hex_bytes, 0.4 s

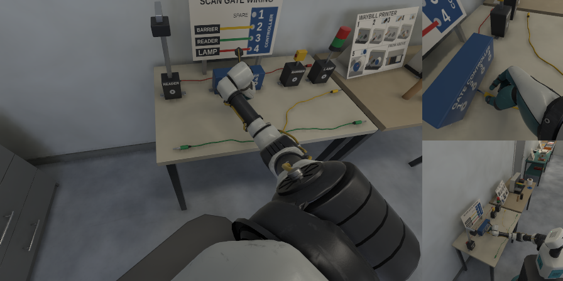R 139 561 686, -36 81 46, 93 26 27, 7, tips 15 32 125, 16 63 126, 7 43 72, -10 40 64, -21 39 58. Base. Head -40 52. Camera 612, 3 81 58, 100 -3 0

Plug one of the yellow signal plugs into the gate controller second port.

6F97B87685AE9C0743C898008008008008008008027FF80580A7F380C7FC801814800800800800800
